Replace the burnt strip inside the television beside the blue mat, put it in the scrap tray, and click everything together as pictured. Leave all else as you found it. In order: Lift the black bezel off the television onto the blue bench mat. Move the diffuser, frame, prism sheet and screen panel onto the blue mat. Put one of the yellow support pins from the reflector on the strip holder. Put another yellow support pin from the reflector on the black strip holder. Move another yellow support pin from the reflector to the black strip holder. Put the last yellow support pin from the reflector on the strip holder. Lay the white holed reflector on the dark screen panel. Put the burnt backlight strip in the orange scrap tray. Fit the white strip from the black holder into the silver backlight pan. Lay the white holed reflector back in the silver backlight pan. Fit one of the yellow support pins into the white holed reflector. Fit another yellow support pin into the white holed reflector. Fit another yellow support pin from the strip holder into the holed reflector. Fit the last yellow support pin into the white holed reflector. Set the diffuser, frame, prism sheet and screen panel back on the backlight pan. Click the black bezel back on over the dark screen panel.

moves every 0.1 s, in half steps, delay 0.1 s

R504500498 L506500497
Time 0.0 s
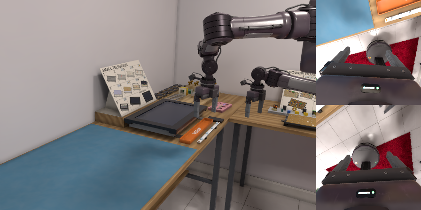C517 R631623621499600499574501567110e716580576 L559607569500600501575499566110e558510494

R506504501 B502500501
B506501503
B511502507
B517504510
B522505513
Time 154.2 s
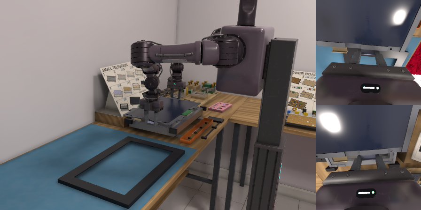C517 R536636720499600499411500545040e599530697 L499636605501600499589499455040e491538538

R531514565 L529514565
R516528534 L516530533
R507530507 L505534508
R502516498504504498500 L500522496
R502504496 L502508496
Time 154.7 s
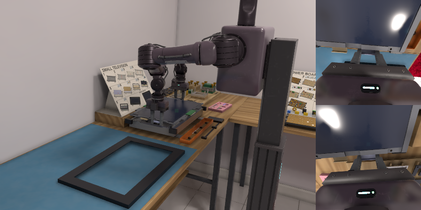C517 R542643735499600499411500545040e597536696 L505642620501600499589499454040e496544553

hold
hold
hold
hold
hold
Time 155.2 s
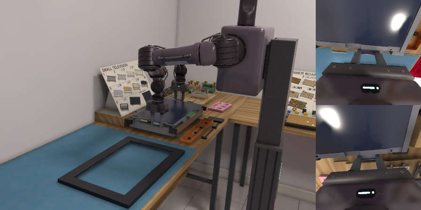C517 R542644735500600500411500546040e596537696 L506644620501600499589499454040e497545553

R501494494 L499496494
R501496492 L497498492
R501502494 L499502494
R502506496 L502506496
R504506498 L502508498
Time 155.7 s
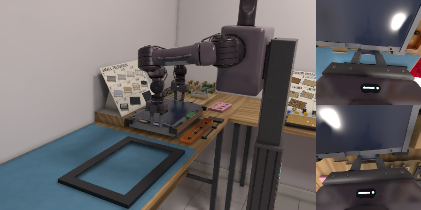C517 R542645734500600500411500546040e596537696 L505644620501600499589499454040e497545553

R504506498 L502508496
R504504496 L502506496
R502502496 L502504496
R502502496 L502502496
L502500496
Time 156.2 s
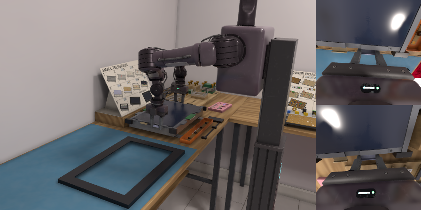C517 R542648734500600500411500546040e595539695 L505647620501600499589499454040e497547553

R504498498
hold
hold
hold
R502494496502502500500 L502494498500500500500
hold
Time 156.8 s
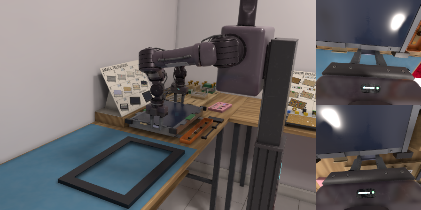C517 R542648734500600500411500546040e595540695 L505648620500600499589499454040e497547553

hold
hold
R502494496
hold
hold
hold
R502496496500500500516 L502498496500500500516
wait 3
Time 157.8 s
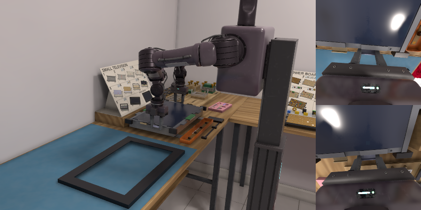C517 R542648734500600500411500546040e595539695 L505648620500600499589499454045e497547553

hold
hold
R502492498 L500494498
R504472498 L500472498500502502500
R501448494500502500500 L499450494
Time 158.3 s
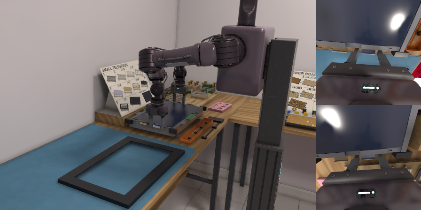C517 R542647734500600500411500546056e595539695 L505647620500600499589499454056e497547553

R497436476500508500500 L494440479502494500500
R491442455500514500500 L488446459500486500500
R482464426500520500500 L475470432500478500500
R477488402500528500500 L464490413500472500500
R474498392500532498500 L461500404500470498500e484498411
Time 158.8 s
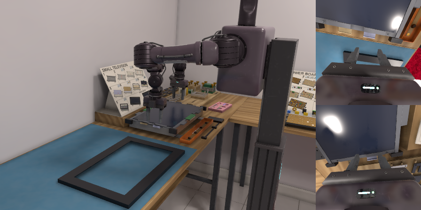C517 R539635723499600500418499557056e601533698 L501635609500600500594500465056e493541543

R472498392500532498500 L462500406500468500500e490494413
R472498392500532500500 L462498406500468500500e496494412
R474498394498532500500e473504493 L464498405500468500500e503494413
R476498394498532500500e463508492 L464500405500468500500
R474498392500532500500e460512488 L463500403500468500500
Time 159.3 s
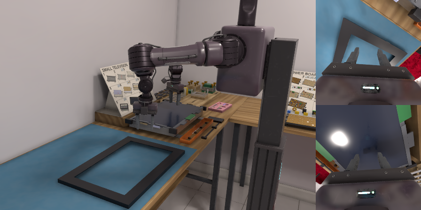C517 R531635694500600500439500579056e599534697 L490635584500600500600500495056e491539517

R474500394500532500500e454512485 L461498404500470500500
R472498394500532500500e450512481 L462498406500470500500
R472498394500532500500e443516476 L464500405498468500500
R474498394498532500500e441516472 L464500405498468500500
R475498396498532500500 L462498408500468500500
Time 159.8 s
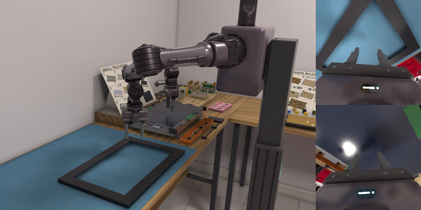C517 R523634665500600500465500594056e587537693 L479635557500600500597500525056e497538494

R475500396500532500500 L464500407500468500500
R472498394500530500500e429504453 L466498407500470500500
R475498396500530500500e428498447 L464498407500470500500
R475498398500532502500e434498445 L462496408500468500500
R475498398498532500500e435494439 L464498407498468500500
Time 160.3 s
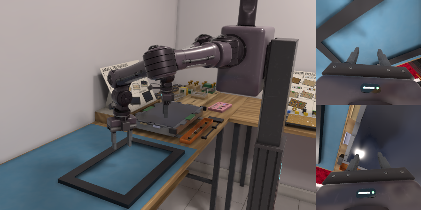C517 R516634636500600500494500600056e570539682 L468635532500600500585500552056e507536477

R475498398498532500500e436500431 L464498409498468500500
R475498398500532500500e441514424 L464496409500468500500
R477500398500532500500e447520419 L464498409500468502500
R475498396500532502500e453516417 L466498407498468502500
R475498396500532502500 L466498407498470500500
